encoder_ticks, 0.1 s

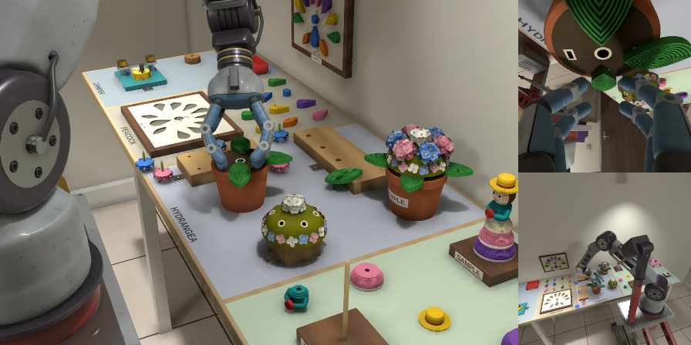R joints -46 50 96 -15 74 78, 615 275 113, -24 -61 -76, 92 -39 1, 39, tips 19 -28 147, 18 28 147, -18 27 146, -18 -27 146. Torso joints 449. Base. Camera 304 -577 585, 33 81 -48, 92 -39 -4
1524,2615,3139,1878,2885,2941,39,19,-28,147,18,28,147,-18,27,146,-18,-27,146,449,0,0,2048

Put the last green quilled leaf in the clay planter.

1526,2593,3126,1884,2906,2957,39,19,-28,147,18,28,147,-18,27,146,-18,-27,146,449,0,0,2048
